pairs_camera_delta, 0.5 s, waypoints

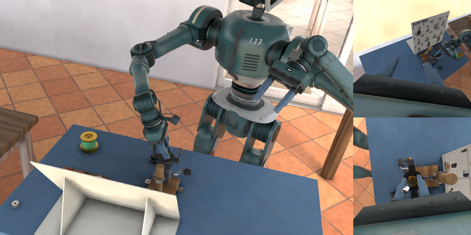R -33 121 1269, 33 81 48, -14 55 -82, 26. L 265 -44 1069, -63 77 1, -59 -49 65, 68. Base. Camera 970, 9 -83 -56

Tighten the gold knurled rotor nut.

R: position x=-1 y=+0 z=+0 rotation rx=-3.5 ry=+37.7 rz=+25.9 grip=-26 | L: position x=+0 y=-1 z=+0 rotation rx=+0.0 ry=+0.3 rz=-0.1 | base forward=+1 left=+0 turn_left=+0.0
